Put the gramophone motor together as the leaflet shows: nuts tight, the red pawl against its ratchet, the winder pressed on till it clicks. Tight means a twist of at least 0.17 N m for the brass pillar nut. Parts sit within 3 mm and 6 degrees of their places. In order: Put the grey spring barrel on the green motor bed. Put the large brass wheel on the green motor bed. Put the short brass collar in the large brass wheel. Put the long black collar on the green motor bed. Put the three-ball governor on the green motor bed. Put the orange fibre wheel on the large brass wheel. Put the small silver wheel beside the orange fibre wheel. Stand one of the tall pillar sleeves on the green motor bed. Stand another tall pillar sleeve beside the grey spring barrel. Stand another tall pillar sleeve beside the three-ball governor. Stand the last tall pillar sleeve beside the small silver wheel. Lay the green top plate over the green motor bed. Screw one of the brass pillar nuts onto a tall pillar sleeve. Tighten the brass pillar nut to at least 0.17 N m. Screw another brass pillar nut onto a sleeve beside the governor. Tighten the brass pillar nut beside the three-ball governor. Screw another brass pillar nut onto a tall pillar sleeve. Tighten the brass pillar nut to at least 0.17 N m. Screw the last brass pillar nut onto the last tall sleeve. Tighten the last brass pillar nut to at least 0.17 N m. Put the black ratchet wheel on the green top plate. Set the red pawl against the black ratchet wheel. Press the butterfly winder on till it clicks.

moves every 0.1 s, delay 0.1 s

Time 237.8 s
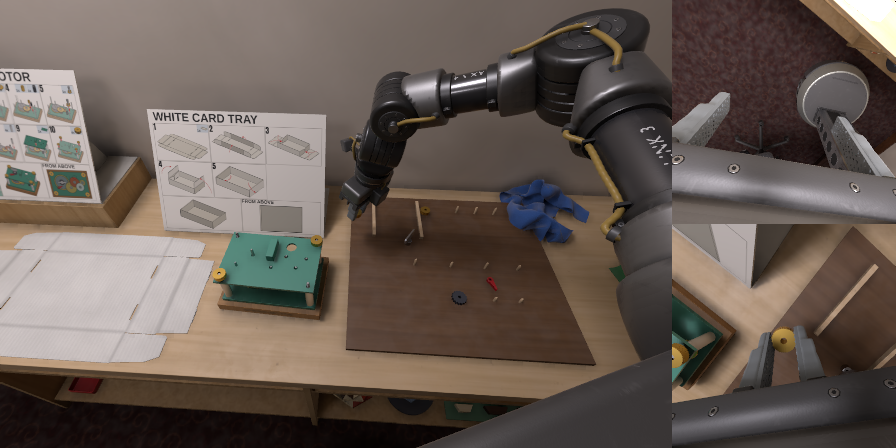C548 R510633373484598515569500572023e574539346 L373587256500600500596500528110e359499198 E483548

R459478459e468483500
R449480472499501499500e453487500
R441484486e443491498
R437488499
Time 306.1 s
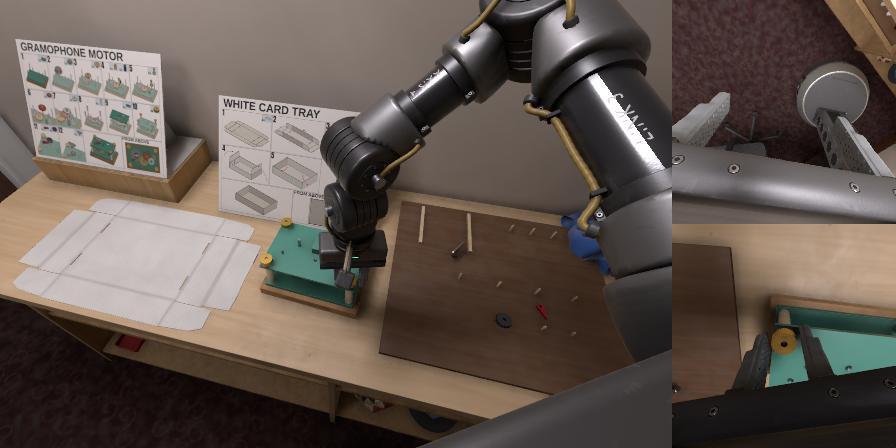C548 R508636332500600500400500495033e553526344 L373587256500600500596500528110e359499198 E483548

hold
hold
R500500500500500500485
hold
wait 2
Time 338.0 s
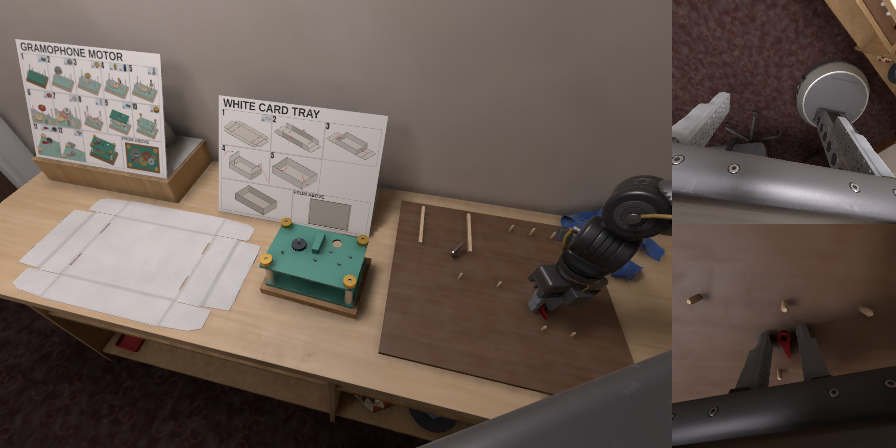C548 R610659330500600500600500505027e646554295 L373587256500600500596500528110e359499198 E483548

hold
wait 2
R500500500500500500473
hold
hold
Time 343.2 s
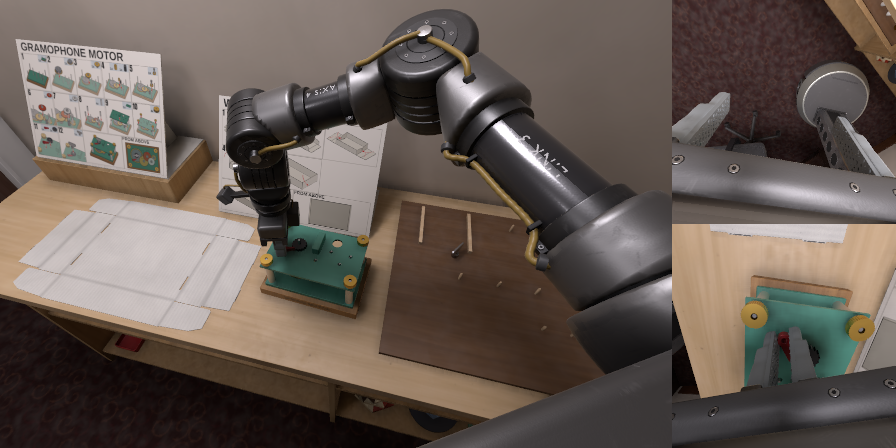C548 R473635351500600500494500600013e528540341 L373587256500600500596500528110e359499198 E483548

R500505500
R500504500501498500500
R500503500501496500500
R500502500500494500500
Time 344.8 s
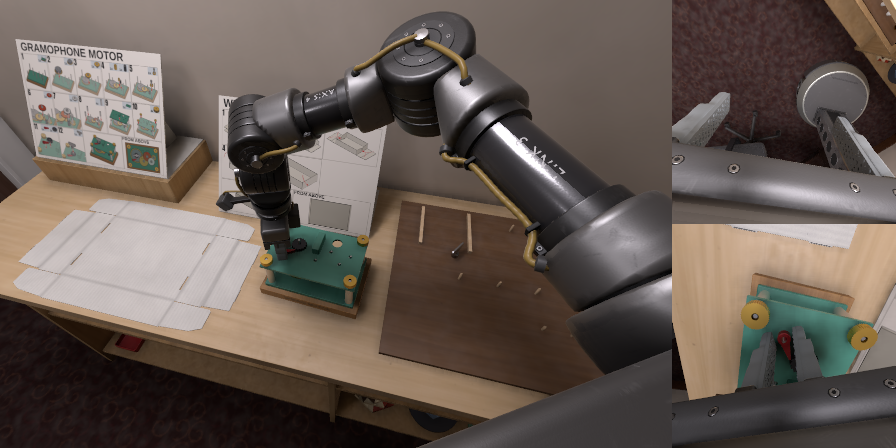C548 R473634351500600500485500599020e528539341 L373587256500600500596500528110e359499198 E483548

R527477504500520500500
R540481506500529501500
R547488507500533500500e547492510
R550493507499535500500e547490507
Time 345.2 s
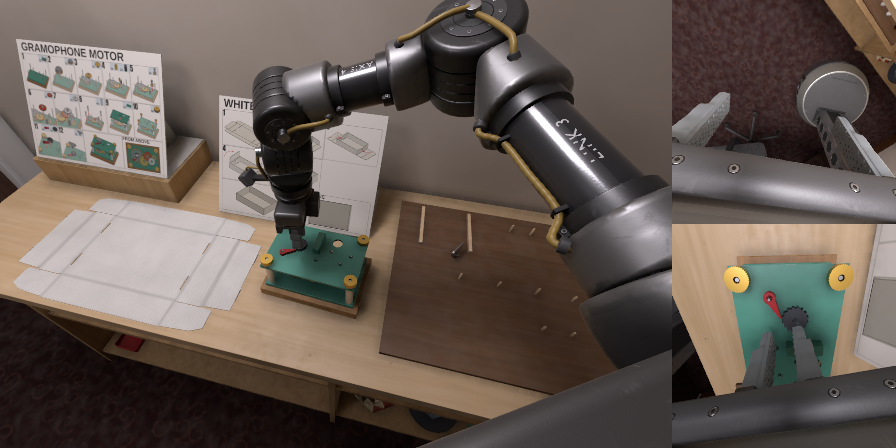C548 R487627353500600501521499598020e544535344 L373587256500600500596500528110e359499198 E483548

R549496507499536500500e547493505
R549498507499536500500e547497503
R549500507500536499500e546503502
R550502507500536499500e546505500
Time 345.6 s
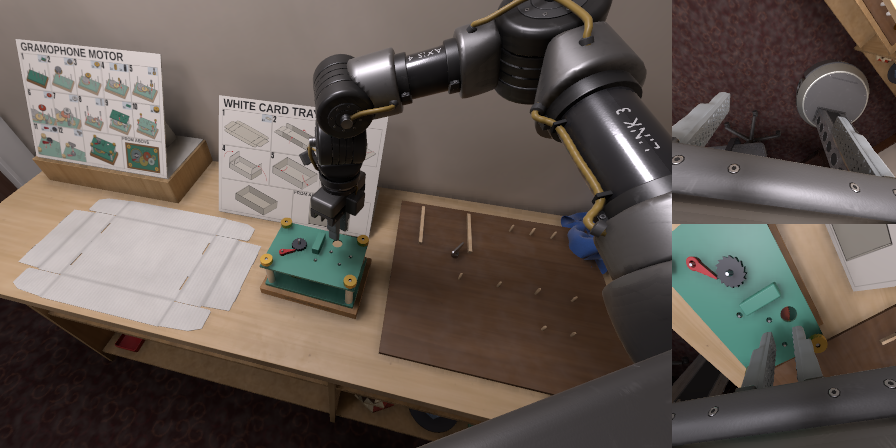C548 R507625356500600500566500575020e563533346 L373587256500600500596500528110e360499198 E483548

R549503507500536500500e545502497
R549504507500536500500e543497494
R548505507500536500500e540500493
R548506507499535500500e542503491
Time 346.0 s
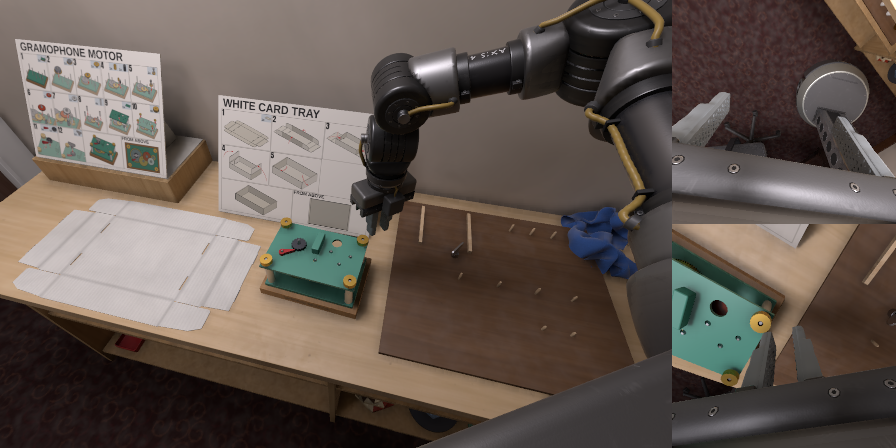C548 R527627359500600501595500532020e581534344 L373587256500600500596500528110e359499198 E483548

R550508507499536500500e541509490
R549509507500535500500
R549511507500535499500
R548513507500535499500
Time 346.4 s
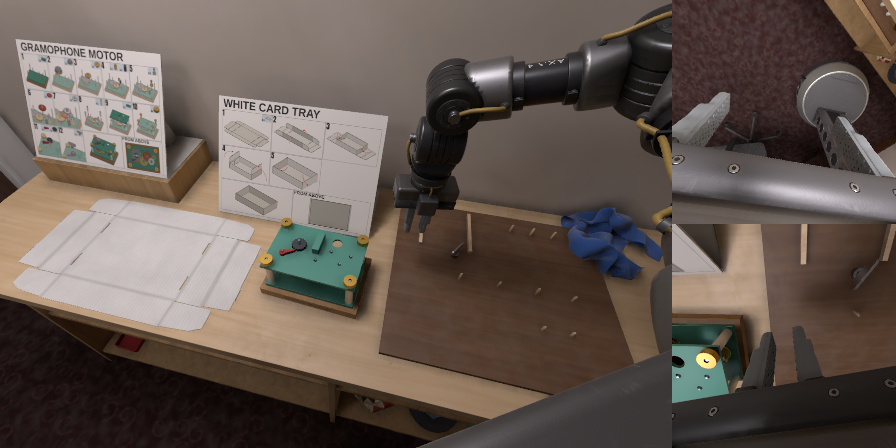C548 R547631362500600500598500482020e598538339 L373587256500600500596500528110e359499198 E483548

R548514507500535500500
R546517507500534500500
R544521506500532500500
R535522505500525499500
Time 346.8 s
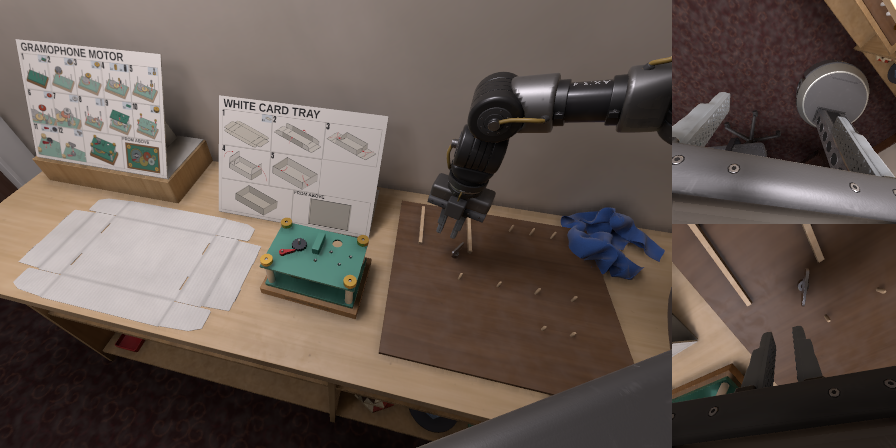C548 R566638364500600500579500438020e612544333 L373587256500600500596500528110e359499198 E483548

R524522504500517499500
R512519502500509500500
R504514501500504500500
R501508500
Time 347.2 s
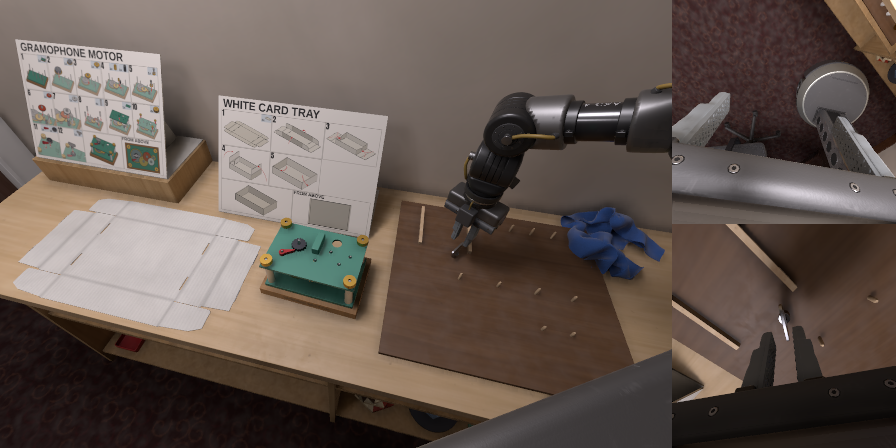C548 R573646365500600499567500426020e615549331 L373587256500600500596500528110e359499198 E483548

hold
hold
hold
R500506500501500500497
R500513500
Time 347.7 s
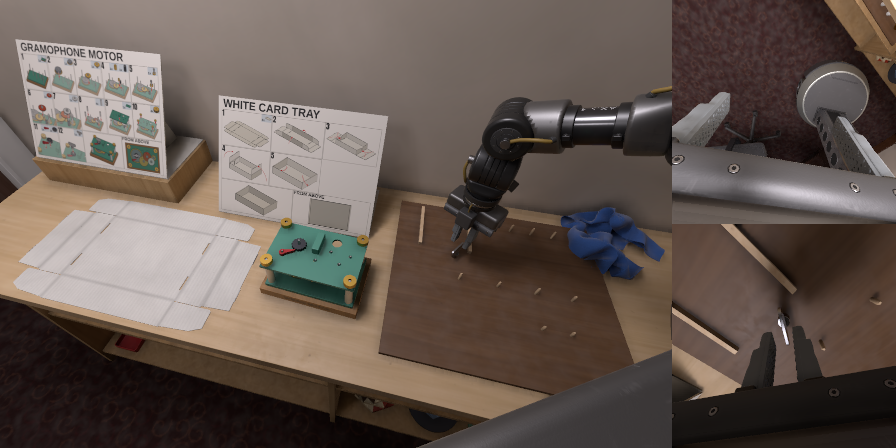C548 R573647365500600500567500426020e614550331 L373587256500600500596500528110e359499198 E483548

R500518500
R500518500
R500515500
R500511500
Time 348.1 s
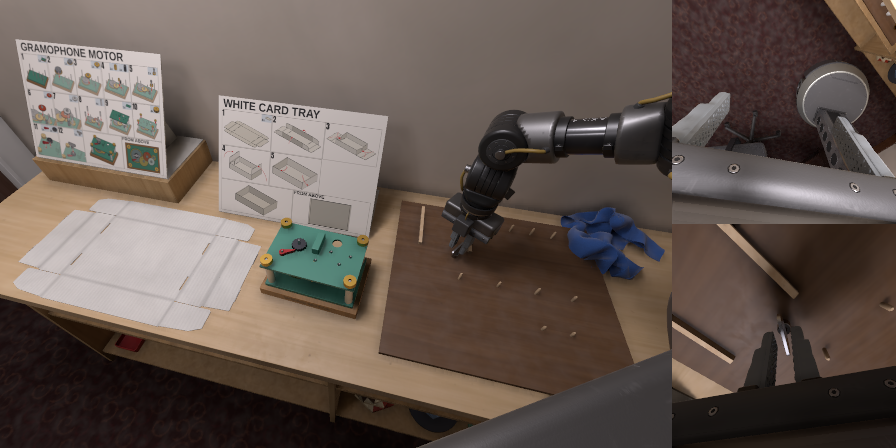C548 R573654365500600500567500426017e613554332 L373587256500600500596500528110e359499198 E483548

hold
hold
hold
R500500500500500500483
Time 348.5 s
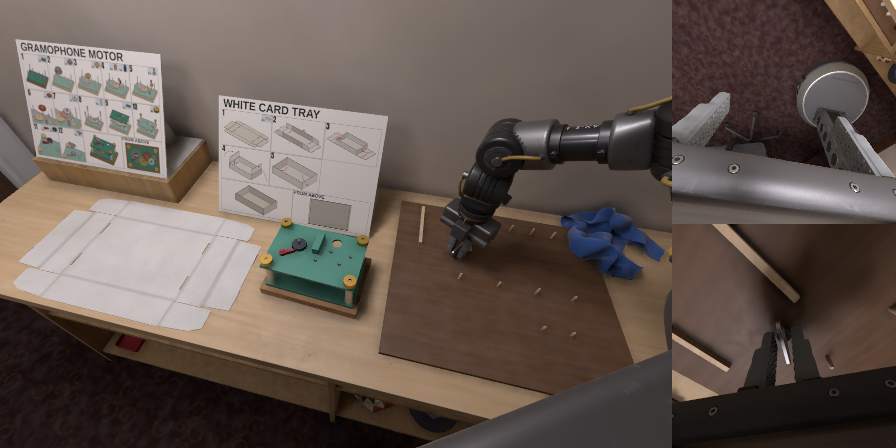C548 R573656365500600500567500426017e613555332 L373587256500600500596500528110e359499198 E483548

hold
hold
hold
R500495500
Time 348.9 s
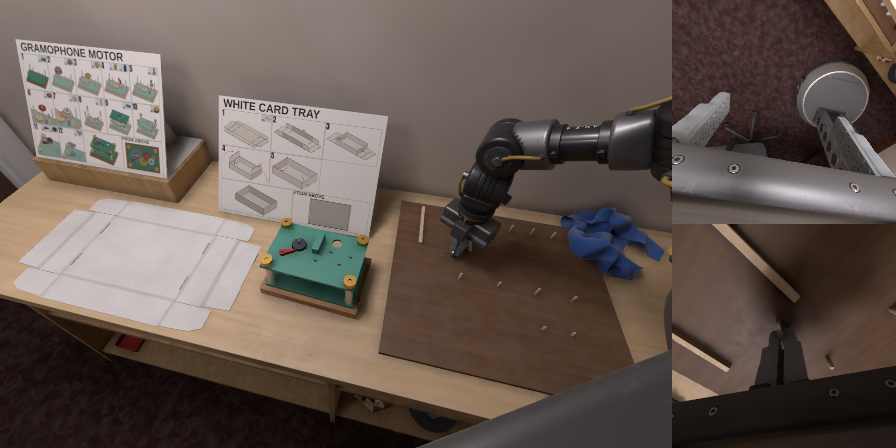C548 R573656365500600500567500426003e613555332 L373587256500600500596500528110e359499198 E483548

R499487500
R490478499500503500500
R475469497500508500500
R461466496500513500500
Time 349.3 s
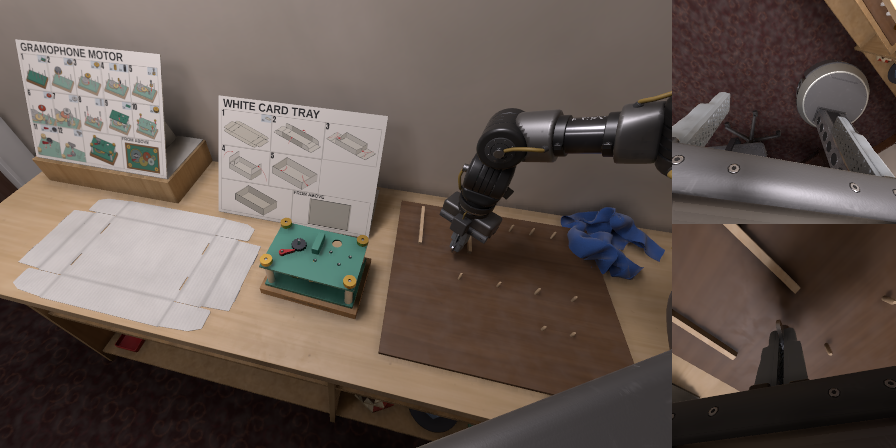C548 R568648365500600500563500423003e612551333 L372587256500600500596500528110e359499198 E483548

R453467495500515500500e472481515
R449471495499516500500e466481517
R448474494499517500500e460479517
R446475494499518500500e456479516
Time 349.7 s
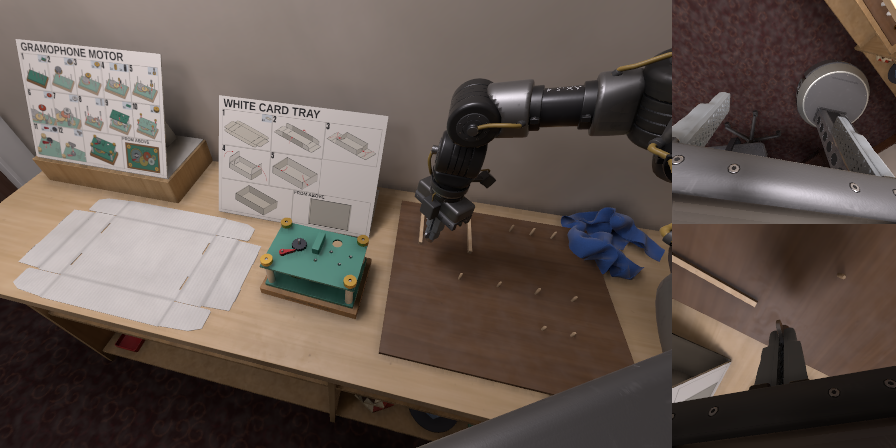C548 R549635363500600500544500410003e599543339 L373587256500600500596500528110e359499198 E483548

R447477494500518500500e454474513
R445479494500518500500e453478511
R445481494500518500500e451484509
R444483494500518501500e449484506
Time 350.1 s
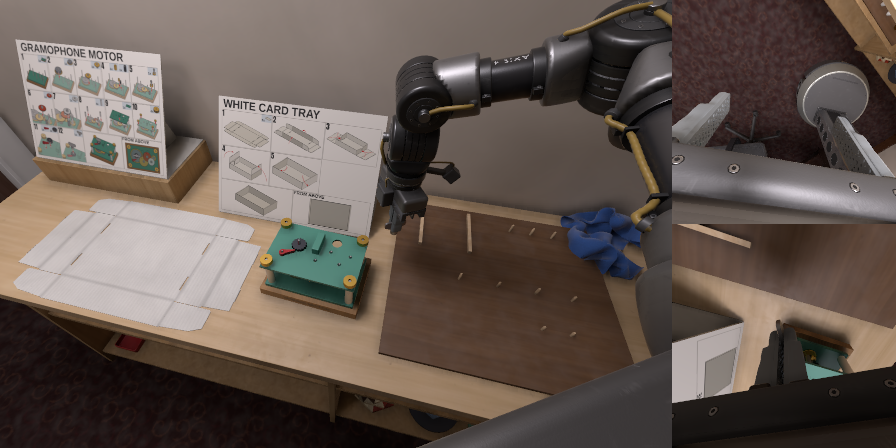C548 R526627361501600500520500402003e580535344 L373587256500600500596500528110e359499198 E483548

R444484494500518501500e449484503
R443486494500518500500e448489501
R442489493500519500500e448497500
R443493494500519501500e448498497
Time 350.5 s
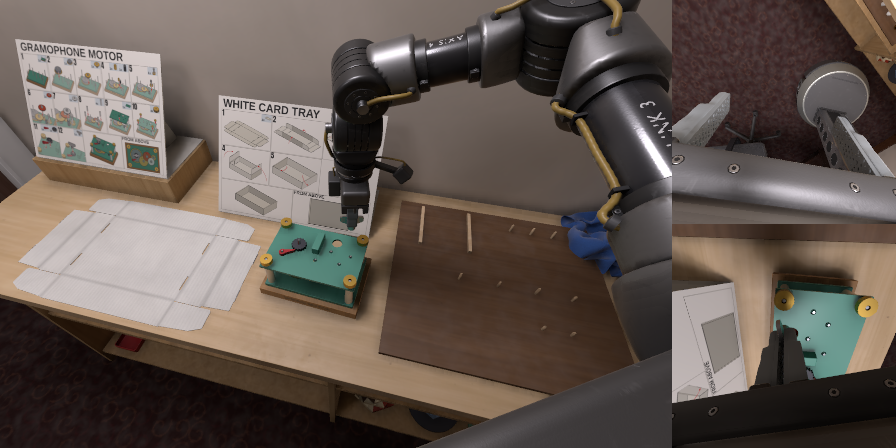C548 R503621358500600500494500400003e558530345 L373587256500600500596500528110e359499198 E483548

R445498494500518501500e447496493
R453504495500515500500e452500492
R465510496500511500500
R480514498500507500500
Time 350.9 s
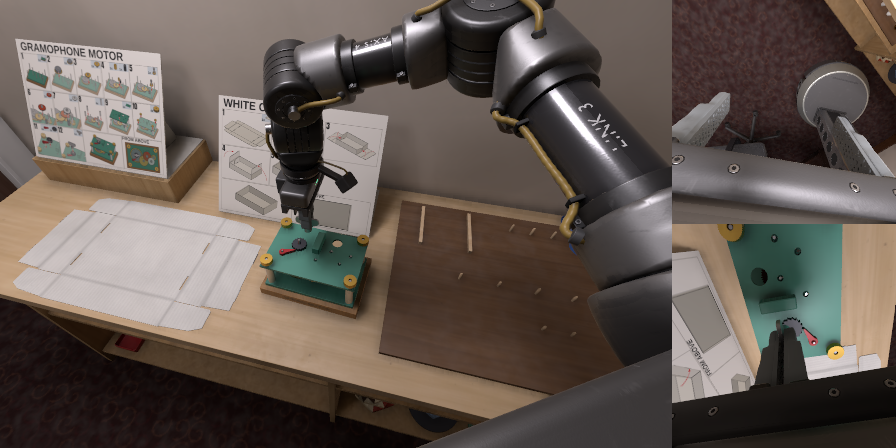C548 R484622357501600499473500404003e539531343 L373587256500600500596500528110e360499198 E483548

R492514500
R499510500
hold
R500501499
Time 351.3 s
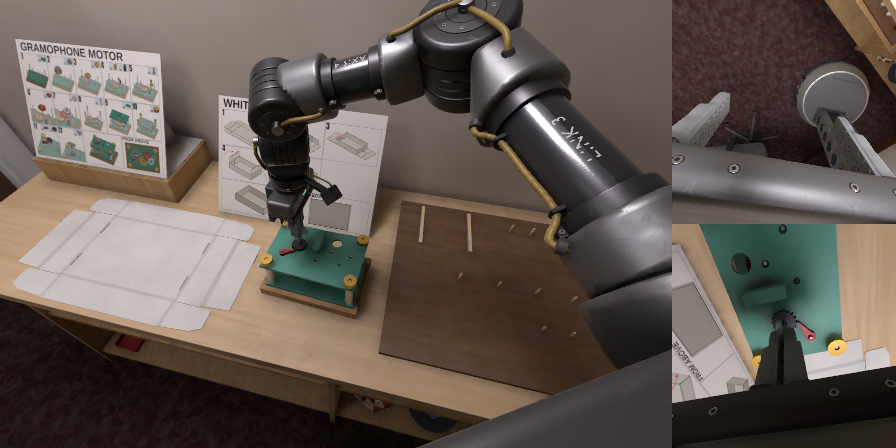C548 R481627356500600500470500405003e536534342 L373587256500600500596500528110e359499198 E483548

hold
hold
hold
R501500501
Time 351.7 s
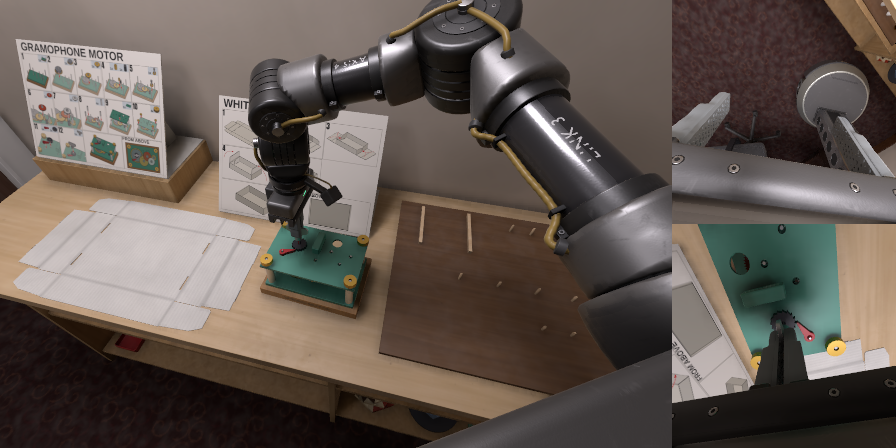C548 R481627356500600500470500405003e536534343 L373587256500600500596500528110e360499198 E483548

R500501501500500501500
R500503500
R500504500
R501504500
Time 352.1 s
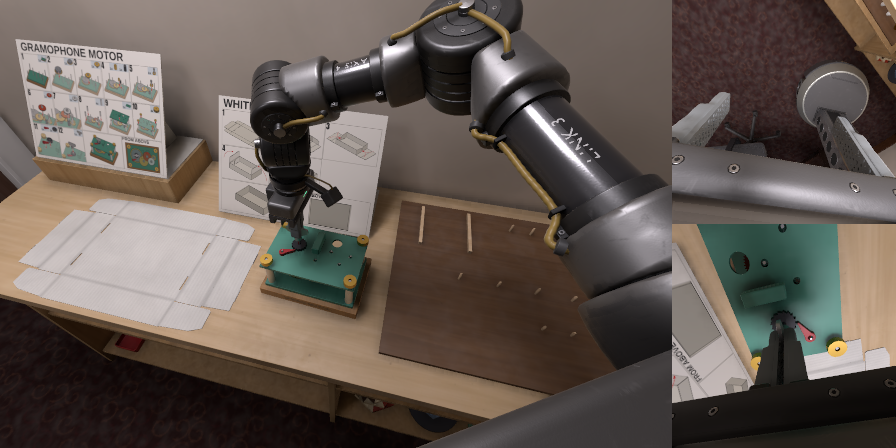C548 R481628356499600500470499405003e537535343 L373587256500600500596500528110e359499198 E483548

R500503500
R500503500
R500502500
R500502500
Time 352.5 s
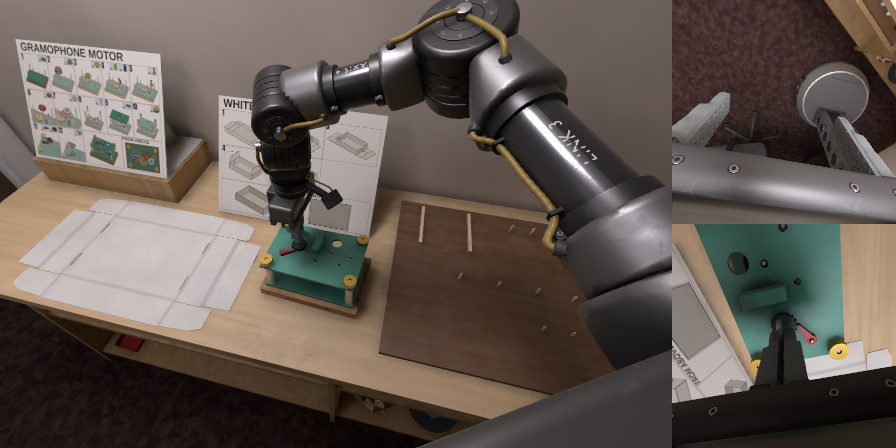C548 R481629357500600500470500405003e537536343 L373587256500600500596500528110e359499198 E483548

R500503500
R500503500
R500502500
R500502500
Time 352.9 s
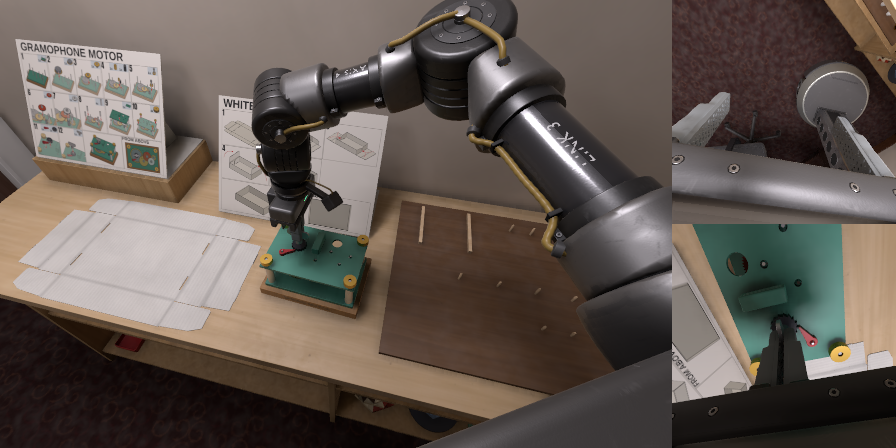C548 R481630356500600500470500405003e537537343 L373587256500600500596500528110e359499198 E483548

hold
hold
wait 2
R500501500
R500502500
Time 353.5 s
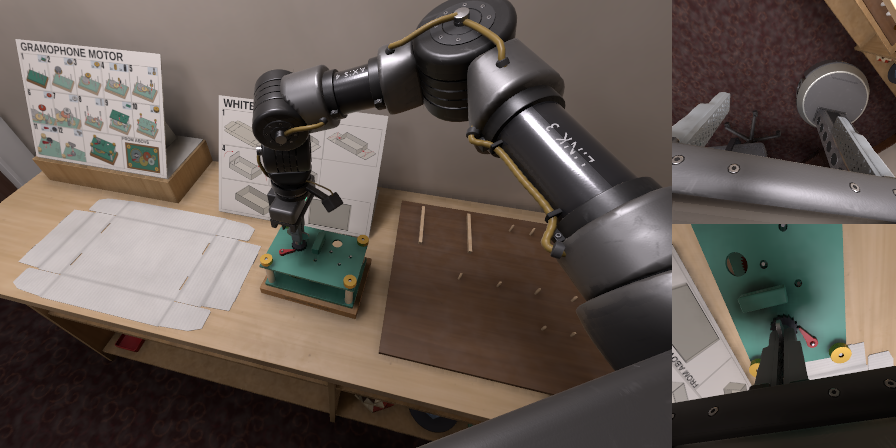C548 R481630357500600500470500405003e537537343 L373587256500600500596500528110e359499198 E483548

R500503500
hold
R500503500
R500504500
R500505500
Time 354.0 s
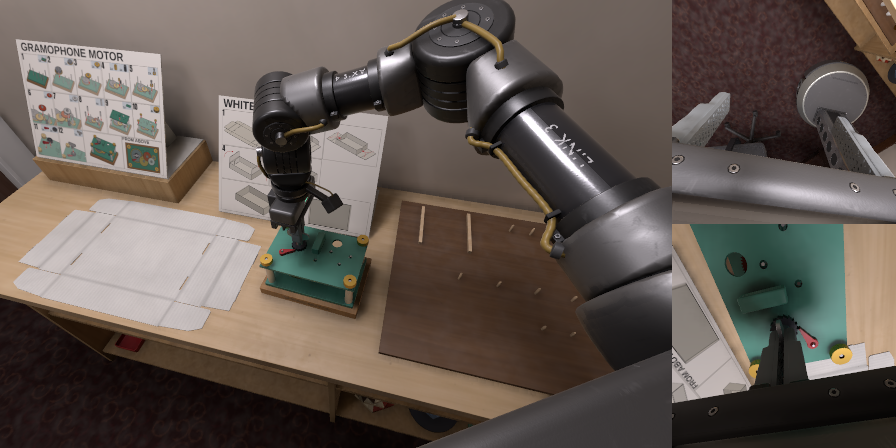C548 R481631357500600500470500405003e536538344 L373587256500600500596500528110e359499198 E483548

R500506500
R500507500
R500508500
hold
R500510500
hold
R500511500
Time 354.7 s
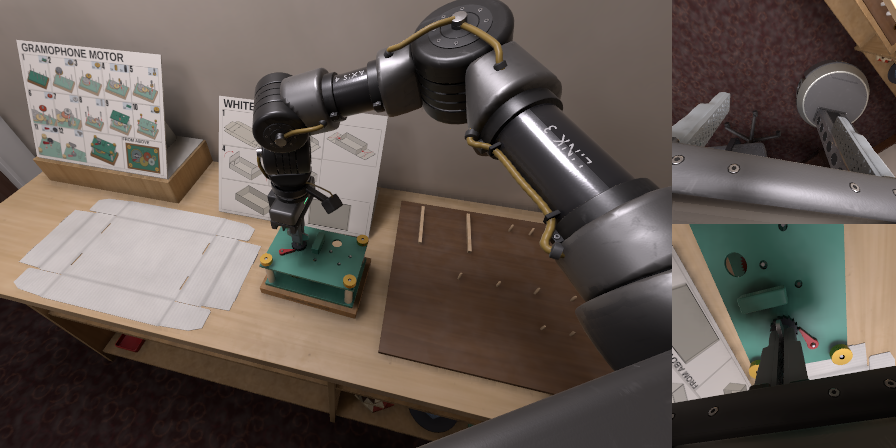C548 R481631357500600500470500405003e536538344 L373587256500600500596500528110e359499199 E483548

R500512500
hold
R500514500
hold
R500501502
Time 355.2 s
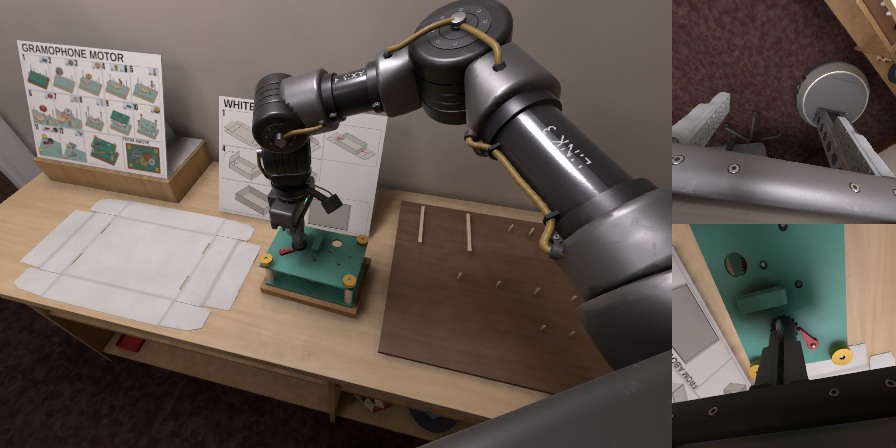C548 R481631357499600500470500405003e536538344 L372587256500600500596500528110e359499199 E483548

R500501501
hold
hold
L500500500
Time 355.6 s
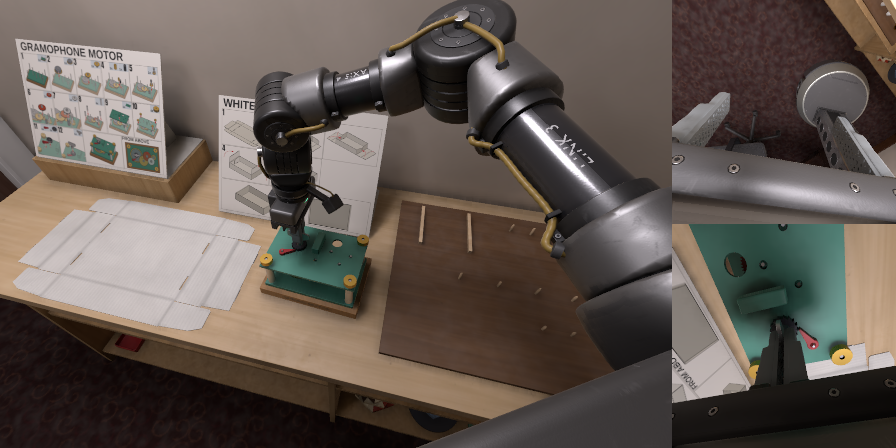C548 R481631357499600500470500405003e537538344 L373587256500600500596500528110e359499198 E483548

hold
hold
R499500500
R499499500
R499498500
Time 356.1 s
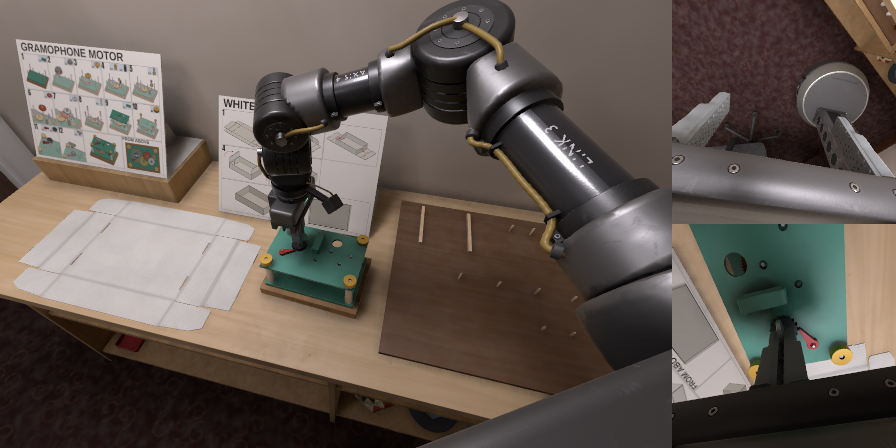C548 R481631357499600500470500405003e537538343 L373587256500600500596500528110e359499198 E483548

R499497500
hold
R500496500
R500500500
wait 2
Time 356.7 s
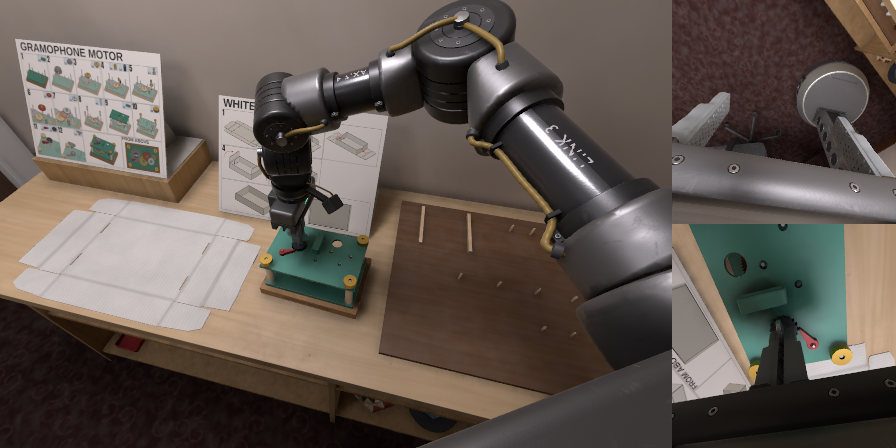C548 R481631357499600500470500405003e537538344 L373587256500600500596500528110e359499198 E483548

hold
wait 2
R499500500500500500527
hold
hold
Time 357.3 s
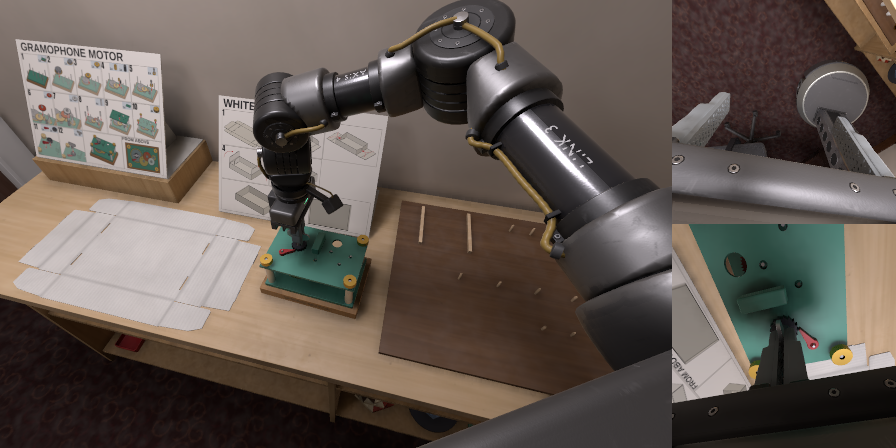C548 R481631357499600500470500405017e537538343 L373587256500600500596500528110e359499198 E483548

hold
R501500500
hold
R501495500
R500488500
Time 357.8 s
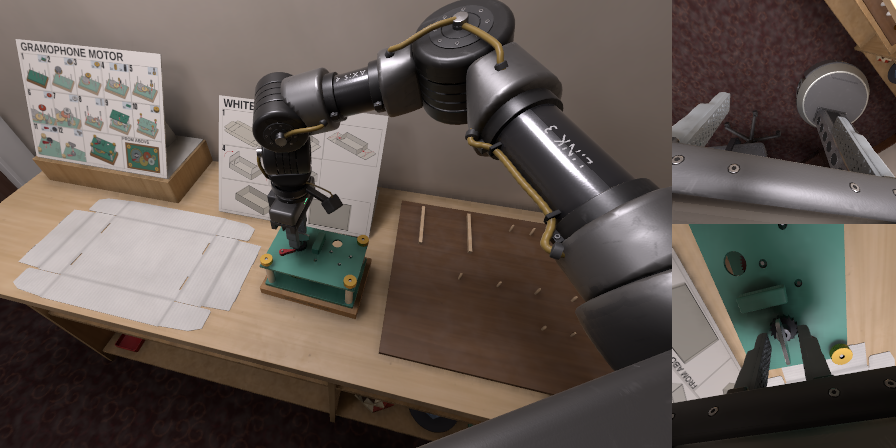C548 R481631357499600500470500405030e537538343 L373587256500600500596500528110e359499198 E483548

R500479500
R501471499
R507464492e509472496
R516462479e519463495
